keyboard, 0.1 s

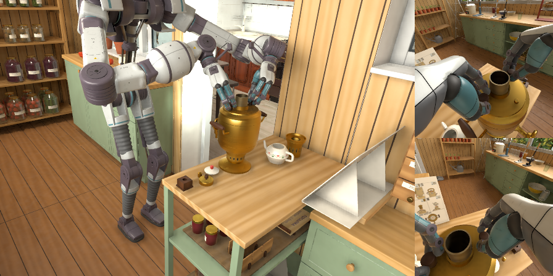R 112 400 1168, 44 90 -1, -2 0 -100, 16, tips 22 39 153, 34 74 155, 9 77 154. L 208 400 1244, -43 90 -8, -19 0 98, 16, tips 21 -40 153, 34 -75 154, 8 -77 154. Base. Camera 708, 2 43 90, 100 -5 0

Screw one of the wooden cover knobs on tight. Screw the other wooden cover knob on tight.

R> s1 x15 thumb 0 -7 2 index 0 2 1 middle 0 3 1 L> x15 thumb 1 6 2 index 0 -3 1 middle 0 -3 2
